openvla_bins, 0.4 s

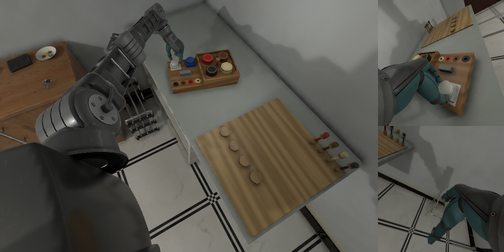R 342 646 321, 0 44 90, 95 -28 14, 96, tips 15 -12 123, 21 106 124, 4 106 125, -13 107 122. L -71 -355 906, 0 44 90, -85 -47 23, 25, tips 17 -18 124, 14 -71 125, 7 -44 68, -10 -42 60. Base. Head 72 64. Camera 1500, 0 -44 -90

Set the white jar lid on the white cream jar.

128 128 128 128 128 128 255 128 128 128 128 128 128 128 128 128 128 128 128 128 128 128 128 128 128 19 123 124 127 131 132 127 128 128 128 128 128 129 128 128 128 128 128
